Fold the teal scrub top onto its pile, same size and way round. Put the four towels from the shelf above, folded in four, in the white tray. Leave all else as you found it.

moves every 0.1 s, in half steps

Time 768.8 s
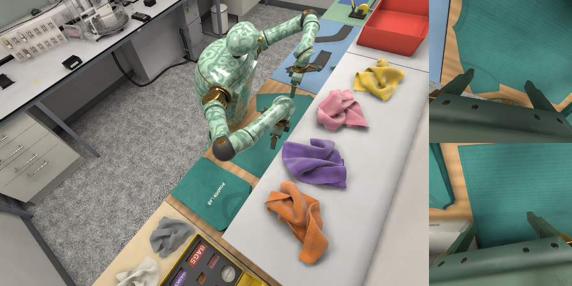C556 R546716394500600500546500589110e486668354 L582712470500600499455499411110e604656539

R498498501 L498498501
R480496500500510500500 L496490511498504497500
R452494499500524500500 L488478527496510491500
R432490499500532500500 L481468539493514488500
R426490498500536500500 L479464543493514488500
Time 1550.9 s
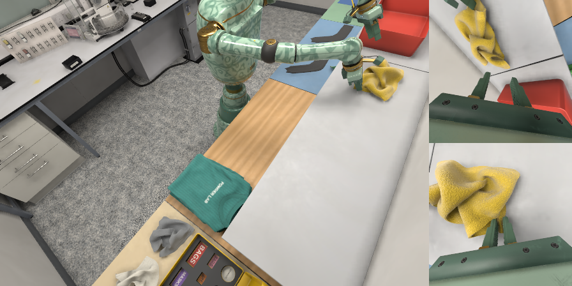C556 R638681430550586491469509405012e540638452 L657650473547581464504538592044e616622562

R497504500500500500494
R497502500498500501494
hold
R499504498
hold
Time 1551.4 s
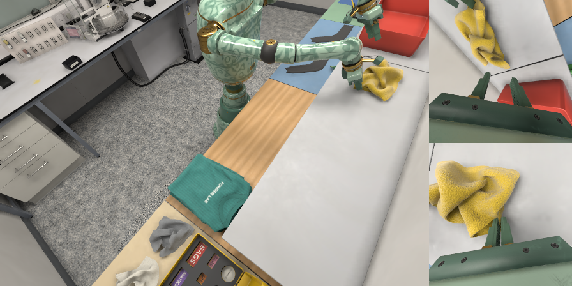C556 R638681430550586491469508405005e540638451 L657650473547581464504538592044e616622562

R499504498500500500490
hold
hold
hold
R496490501500502503500 L486498518494492505500
R492476503498504501500 L471494534486482511500e514482549
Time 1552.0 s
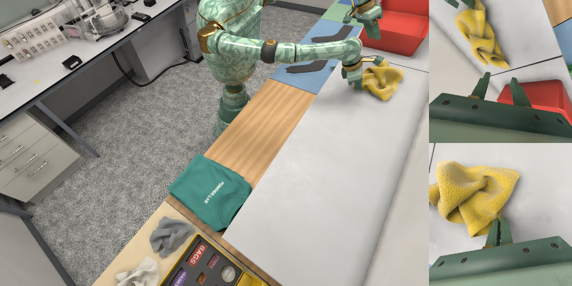C556 R638680429550586491469508405004e540637451 L656650474547581464502540592044e617622564

R492466506498506501500 L462492546482478513500e516482558
R490464507498506501500 L460492547484478515500e513488558
R492464506497506502500 L461496544482478516500e511490554
R492466506497506502500 L464500542483478518500
R490466510498506504500 L464508539482478519500
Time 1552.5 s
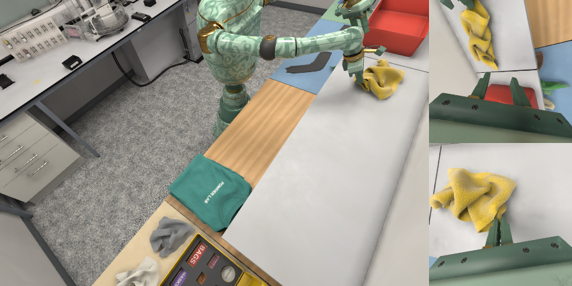C556 R636672431548587487464506407004e538632450 L646649486543581460478552582044e620618579

R485466514499506506500 L465512536482478519500
R485466516499506506500 L465516533481478522500
R485468516499506506500 L465516533481478522500
R486468515499506506500 L467516532481480522500
R486470515499506506500 L467516532481480522500
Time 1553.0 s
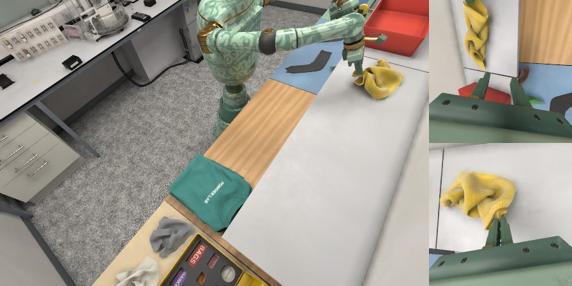C556 R633663435543589484459503409004e537626450 L638653495537580454453559566044e622620591

R486468518499506506500 L467516532481480522500
R486468518500506507500 L465516533482480519500
R485466516500506507500 L466516531482480519500
R485468516499506506500 L466516531481480522500
R485468516499508506500 L469518528481480522500
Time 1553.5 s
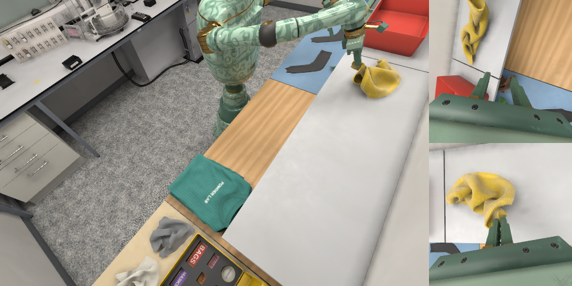C556 R629655439538591482454501411004e538619453 L630657502532578447434559546044e622624604

R483470518500508507500 L471524524482482523500
R478476521502506506500 L475536516484484525500
R476480525502506506500 L479548508486486528500
R474480525505506506500 L481554502486488528500
R475480526505506506500 L482554499486488528500
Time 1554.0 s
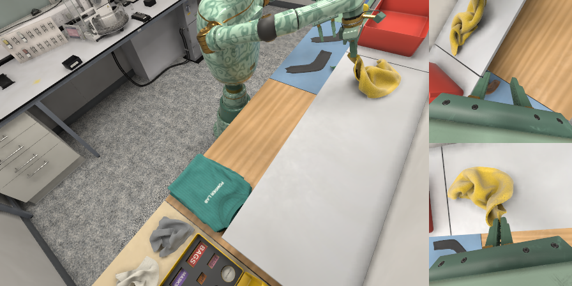C556 R624648445532593481449500414004e536614454 L623668506522576439414545525044e622632612

R473480528505506506500 L481552502486488528500
R473480528503506508500 L481552502486488528500
R472480526503506508500 L482552503484488529500
R473482528505506506500 L482550503486488531500
R475480526505508506500 L482550503486488528500e493528518
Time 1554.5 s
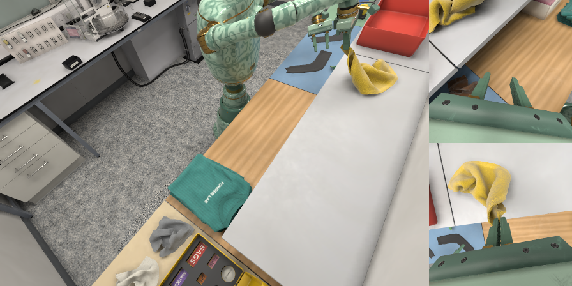C556 R617643452526595483444500417004e533609454 L619682507510571431403523510044e621642617

R473480528504506509500 L481552502486486528500
R473480528504506509500 L481550502486486528500
R475482526505506506500 L482548503486488528500
R485488516 L490530500490494517500
L496510501
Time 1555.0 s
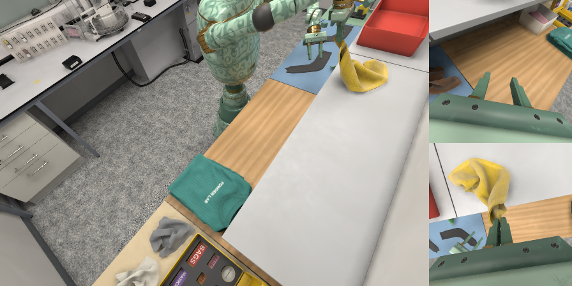C556 R612639458520597485440500420004e532605456 L615694507501564423400500498044e619649621

L499498498500500500500
L500498500
hold
hold
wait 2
R497498500
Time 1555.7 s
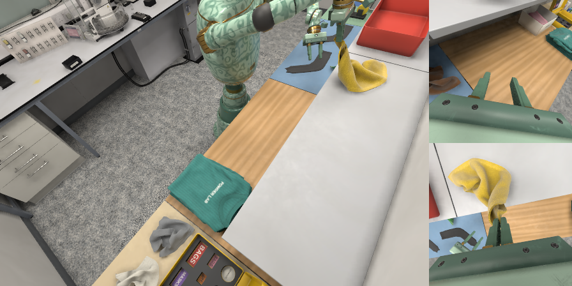C556 R612639458519597486440500420004e532605456 L615694507501564423400500498044e619649621

B496496500
B490490500
B483484499
B477478499
B471473499
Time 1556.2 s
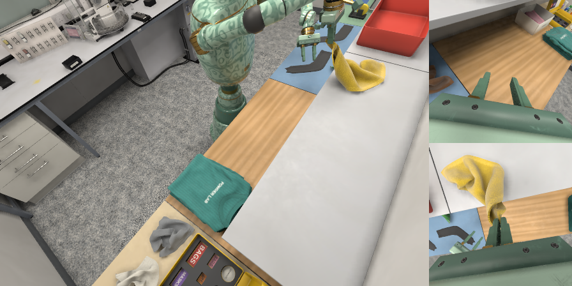C556 R600639457519597486440500420004e523605454 L604694505501564423400500498044e610649619

B467469499
B464466498
B461463498
B460462499
B460462499
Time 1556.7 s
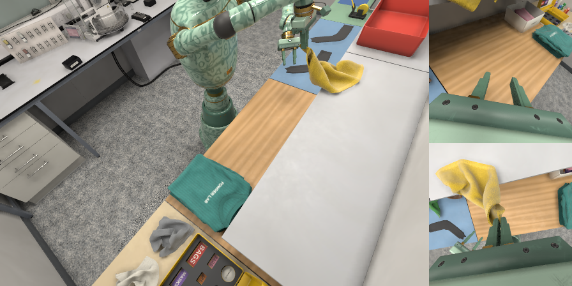C556 R572639453519597486440500420004e496605451 L576694501501564423400500499044e584649615

B462464498
B465467498
B468470499
B473474499
R501500502 B479480499
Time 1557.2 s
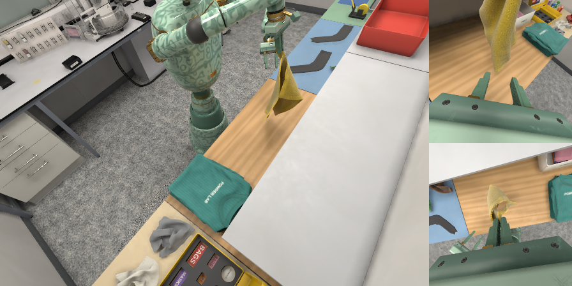C556 R548639449519597485439500421004e471605448 L553694498501564423400500499044e560649612

B485486499
B492492500
hold
hold
hold
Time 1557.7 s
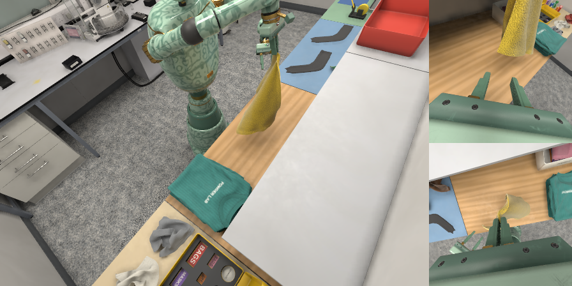C556 R545639449519597485439500421004e465605447 L549694497500564423400500499044e554649611

hold
hold
hold
hold
hold
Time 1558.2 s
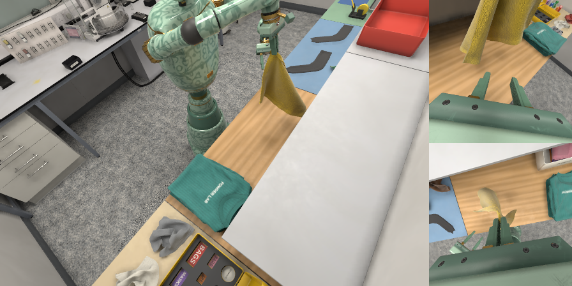C556 R545639449519597485439500421004e465605447 L549694497500564423400500499044e554649611

hold
hold
hold
hold
hold
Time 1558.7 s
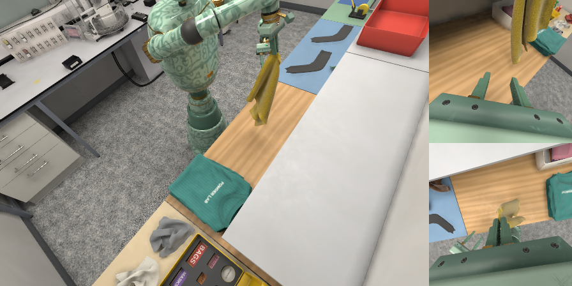C556 R545639449519597485439500421004e465605447 L549694497500564423400500499044e554649611

hold
hold
hold
hold
hold
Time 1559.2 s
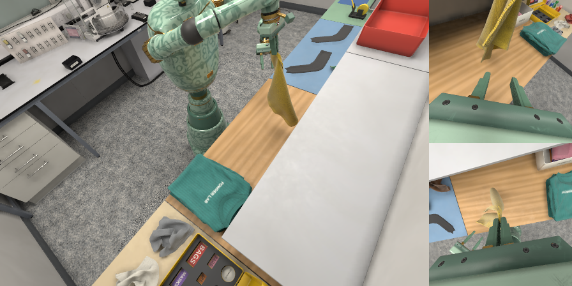C556 R545639449519597485439500421004e465605447 L549694498500564423400500499044e554649611

hold
hold
hold
hold
hold
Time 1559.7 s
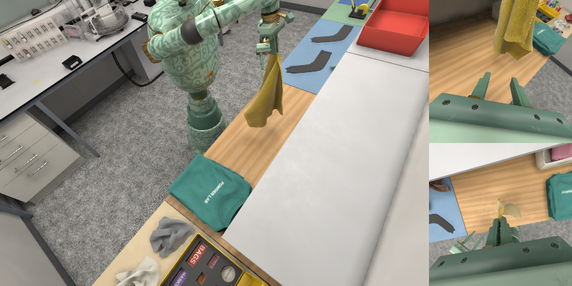C556 R545639449519597485439500421004e465605447 L549694497500564423400500499044e554649611

hold
hold
hold
hold
hold
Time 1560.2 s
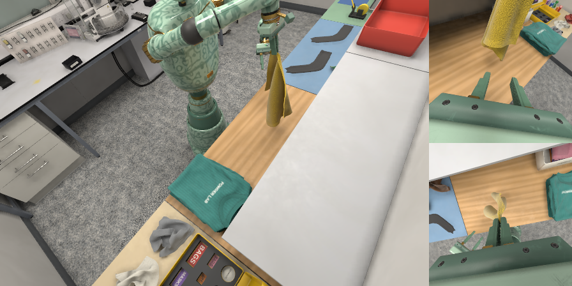C556 R545639449519597485439500421004e465605447 L549694497500564423400500499044e554649611

hold
hold
hold
hold
hold
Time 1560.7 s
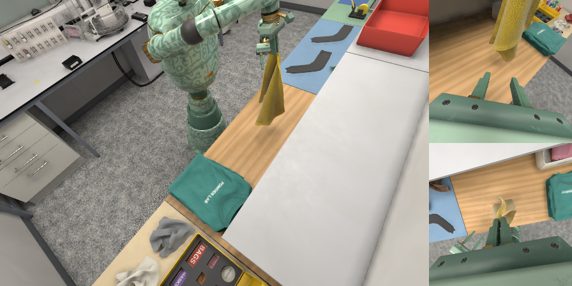C556 R545639449519597485439500421004e465605447 L549694497500564423400500499044e554649611

hold
hold
hold
hold
hold
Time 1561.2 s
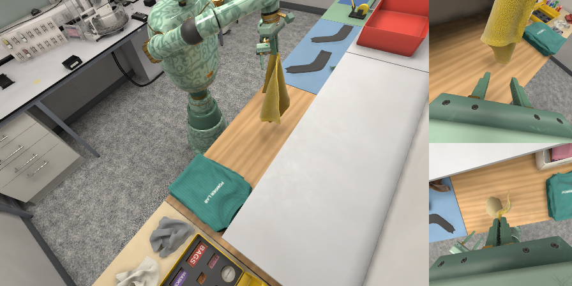C556 R545639449519597485439500421004e465605447 L549694497500564423400500499044e554649611

hold
hold
hold
hold
hold
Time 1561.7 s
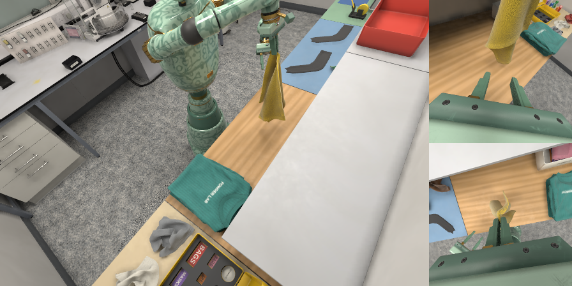C556 R545639449519597485439500421004e465605447 L549694497500564423400500499044e554649611

hold
hold
hold
hold
hold
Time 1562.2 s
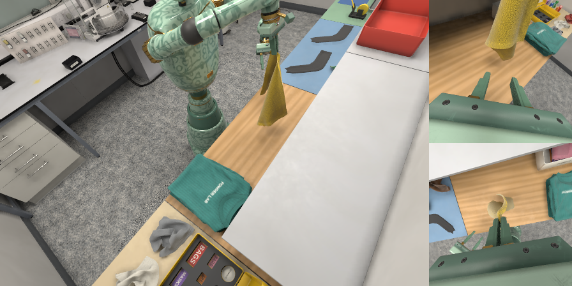C556 R545639449519597485439500421004e465605447 L549694497500564423400500499044e554649611

hold
hold
hold
hold
hold
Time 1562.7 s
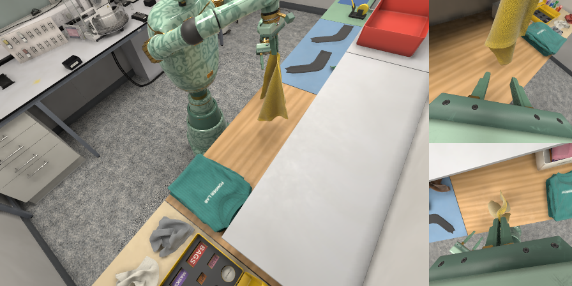C556 R545639449519597485439500421004e465605447 L549694497500564423400500499044e554649611

hold
hold
hold
hold
hold
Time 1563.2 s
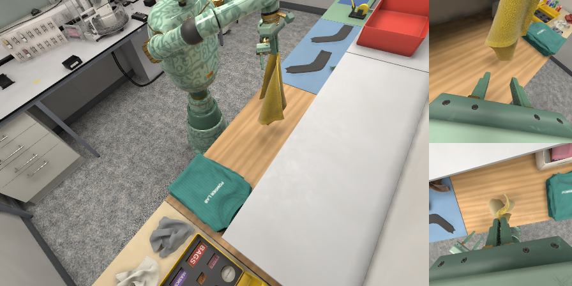C556 R545639449519597485439500421004e465605447 L549694497500564423400500499044e554649611

hold
hold
hold
hold
hold
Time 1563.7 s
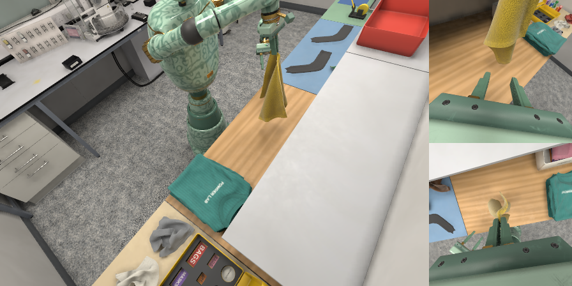C556 R545639449519597485439500421004e465605447 L549694497500564423400500499044e554649611

hold
hold
hold
hold
hold
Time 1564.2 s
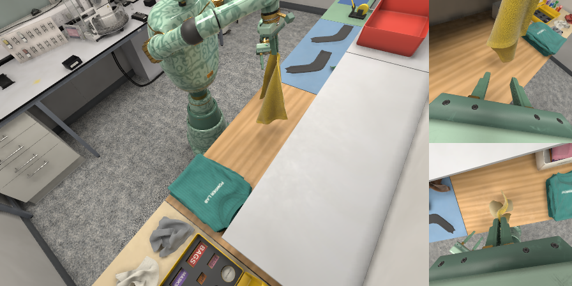C556 R545639449519597485439500421004e465605447 L549694497500564423400500499044e554649611

hold
hold
hold
hold
hold
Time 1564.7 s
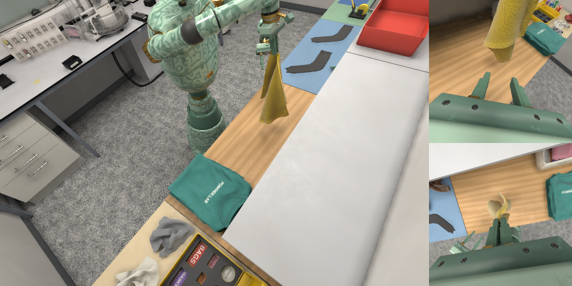C556 R545639449519597485439500421004e465605447 L549694497500564423400500499044e554649611

hold
hold
hold
hold
hold
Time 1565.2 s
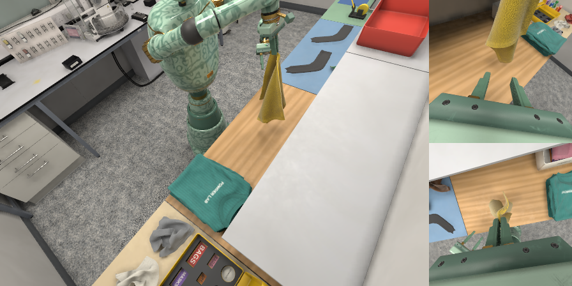C556 R545639449519597485439500421004e465605447 L549694497500564423400500499044e554649611

hold
hold
hold
hold
hold
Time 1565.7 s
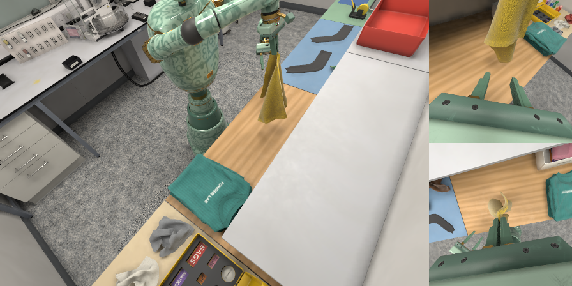C556 R545639449519597485439500421004e465605447 L549694497500564423400500499044e554649611

hold
hold
hold
hold
hold
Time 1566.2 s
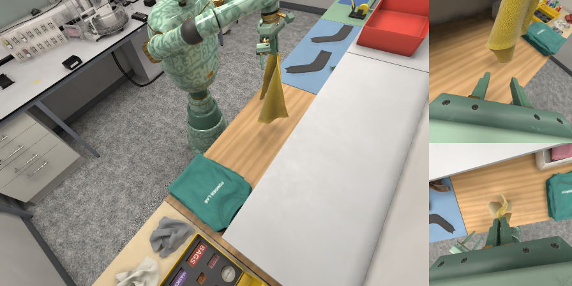C556 R545639449519597485439500421004e465605447 L549694497500564423400500499044e554649611

hold
hold
hold
hold
hold
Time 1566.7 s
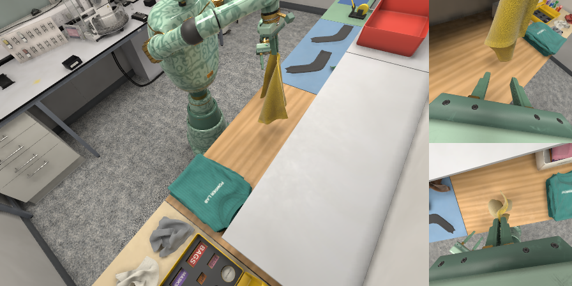C556 R545639449519597485439500421004e465605447 L549694497500564423400500499044e554649611

hold
hold
hold
hold
hold
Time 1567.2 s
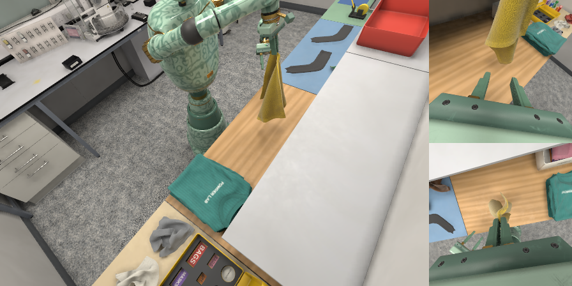C556 R545639449519597485439500421004e465605447 L549694497500564423400500499044e554649611

hold
hold
hold
hold
hold
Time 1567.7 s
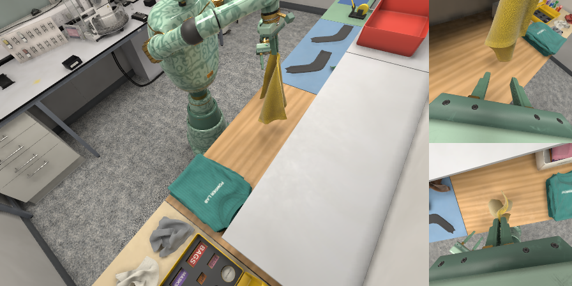C556 R545639449519597485439500421004e465605447 L549694497500564423400500499044e554649611

hold
hold
hold
hold
hold
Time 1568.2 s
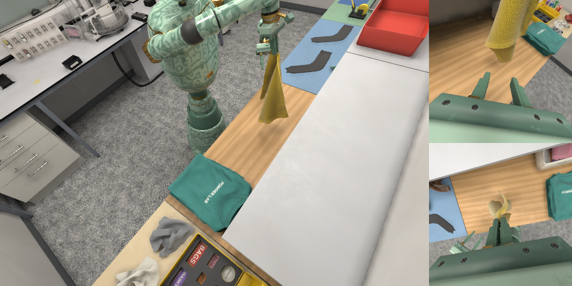C556 R545639449519597485439500421004e465605447 L549694497500564423400500499044e554649611

hold
hold
hold
hold
hold
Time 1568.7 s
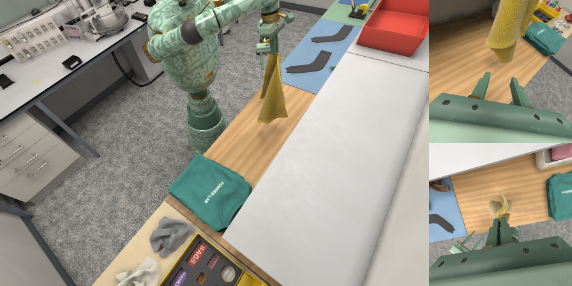C556 R545639449519597485439500421004e465605447 L549694497500564423400500499044e554649611

hold
hold
hold
hold
hold
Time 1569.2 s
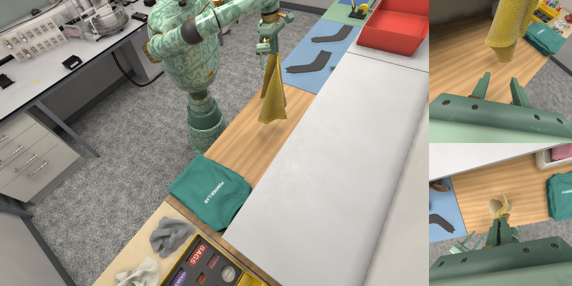C556 R545639449519597485439500421004e465605447 L549694497500564423400500499044e554649611

hold
hold
hold
hold
hold
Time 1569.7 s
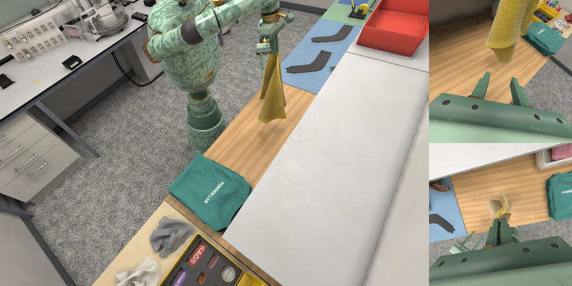C556 R545639449519597485439500421004e465605447 L549694497500564423400500499044e554649611

hold
hold
hold
hold
hold
hold
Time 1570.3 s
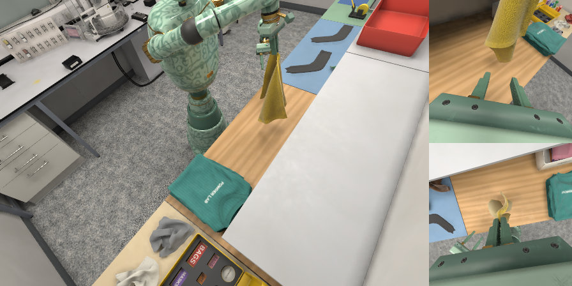C556 R545639449519597485439500421004e465605447 L549694497500564423400500499044e554649611

hold
hold
hold
hold
hold
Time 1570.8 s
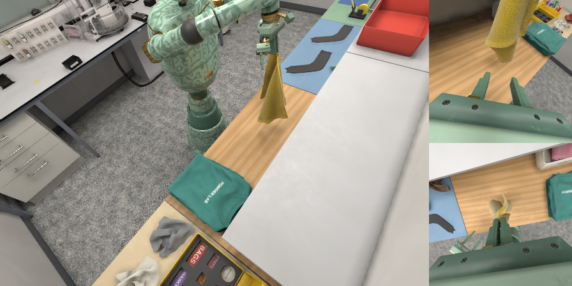C556 R545639449519597485439500421004e465605447 L549694497500564423400500499044e554649611

hold
hold
hold
hold
hold
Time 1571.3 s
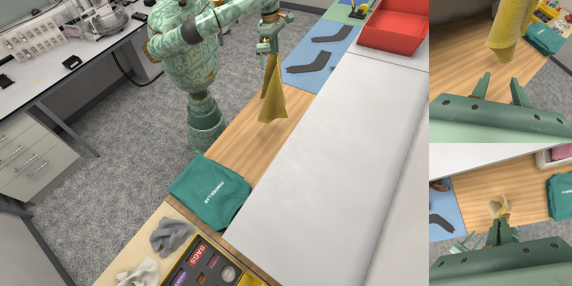C556 R545639449519597485439500421004e465605447 L549694497500564423400500499044e554649611

hold
hold
hold
hold
hold
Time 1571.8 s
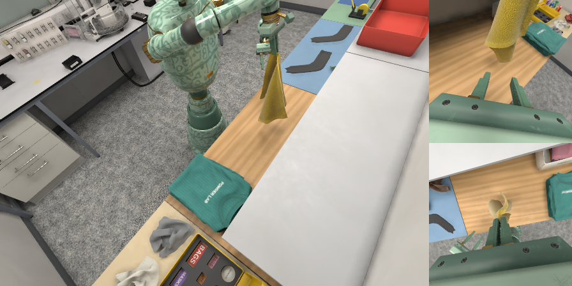C556 R545639449519597485439500421004e465605447 L549694497500564423400500499044e554649611

hold
hold
hold
hold
hold
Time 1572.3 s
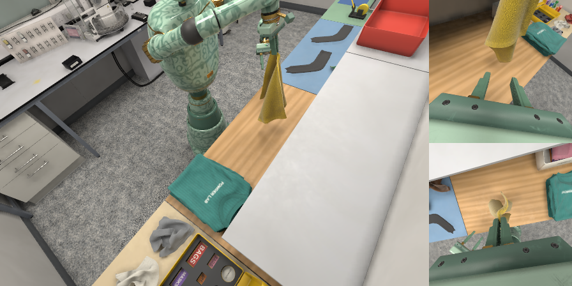C556 R545639449519597485439500421004e465605447 L549694497500564423400500499044e554649611

hold
hold
hold
hold
hold
